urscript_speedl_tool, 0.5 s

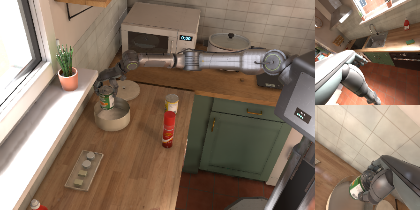R -225 1005 1255, -8 100 1, -99 -8 14, 66, tips 19 12 148, 25 95 149, 4 97 149, -15 89 144, -33 91 130. L 619 604 354, 0 100 0, 83 0 56, 114, tips 18 13 147, 25 -124 148, 5 -124 149, -15 -125 145, -33 -123 122. Camera 1203, 3 65 76, 100 -4 0

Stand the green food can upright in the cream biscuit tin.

speedl(in_tool([-0.017, 0.029, 0.004, 0.00, 0.00, 0.06]), a=5) # right
rq_move(140) # right
set_thumb([0.000, 0.000, 0.000]) # right
set_index([0.000, 0.000, 0.000]) # right
set_middle([0.000, 0.000, 0.000]) # right
set_ring([0.000, 0.000, 0.000]) # right
set_little([0.000, 0.000, 0.000]) # right
speedl(in_tool([-0.001, 0.001, 0.000, 0.00, 0.00, 0.00]), a=5) # left
rq_move(0) # left
set_thumb([0.000, 0.000, 0.000]) # left
set_index([0.000, 0.000, 0.000]) # left
set_middle([0.000, 0.000, 0.000]) # left
set_ring([0.000, 0.000, 0.000]) # left
set_little([0.000, 0.000, 0.000]) # left
